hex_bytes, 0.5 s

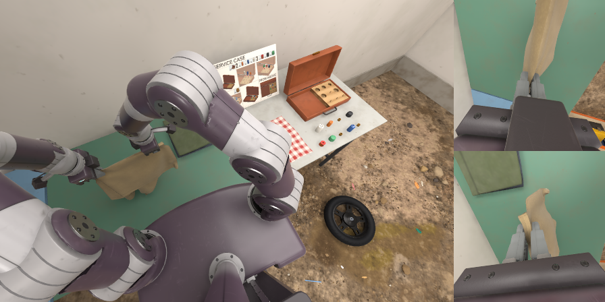R -272 593 324, -10 98 19, 45 22 -87, 12. L -452 595 224, -9 98 18, 46 20 -87, 7. Base. Camera 897, 0 89 46, 100 0 0

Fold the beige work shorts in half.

800800800800800800ED8800800800800800800F0D800800800
